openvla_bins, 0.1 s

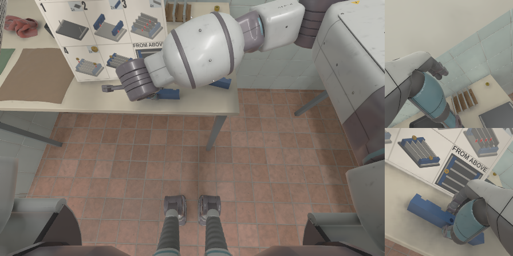R -148 -144 621, 0 37 93, 4 -93 37, 19, tips 22 41 153, 30 80 154, 6 81 154. L -1 -649 217, 0 36 93, 0 93 -36, 119, tips 22 14 152, 30 -130 154, 6 -130 154. Base. Head 0 69. Camera 555, 0 -36 -93

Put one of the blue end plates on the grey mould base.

128 125 121 128 128 128 9 128 128 128 128 128 128 128 128 128 128 128 128 128 128 128 255 128 128 128 128 128 128 128 128 128 128 128 128 128 128
